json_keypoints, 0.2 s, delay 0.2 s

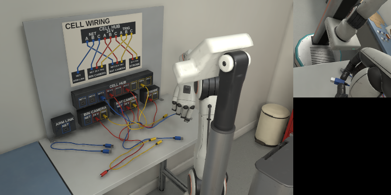R 411 -255 76, 16 -7 -98, -69 71 -16, 0, tips 25 51 154, 26 80 157, 9 64 89, -14 61 80, -31 59 73. Base. Camera -317 573 772, 69 -55 -47, -62 -79 1
{"arm": {"points": [391.5, -247.2, 194.3, 418.1, -262.3, 77.8, 404.3, -248.1, 74.6], "thumb": [24.9, 50.8, 154.0], "index": [25.8, 79.8, 156.5], "middle": [9.5, 63.9, 89.0], "ring": [-14.1, 60.6, 79.7], "little": [-30.9, 59.0, 72.6]}, "base": [0.0, 0.0, 0.000]}

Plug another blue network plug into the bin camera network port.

{"arm": {"points": [378.2, -278.5, 191.4, 437.4, -287.5, 87.0, 428.4, -270.1, 82.3], "thumb": [25.9, 59.0, 151.0], "index": [27.4, 71.3, 152.5], "middle": [9.5, 63.9, 89.1], "ring": [-14.2, 60.4, 79.7], "little": [-30.1, 58.7, 73.2]}}
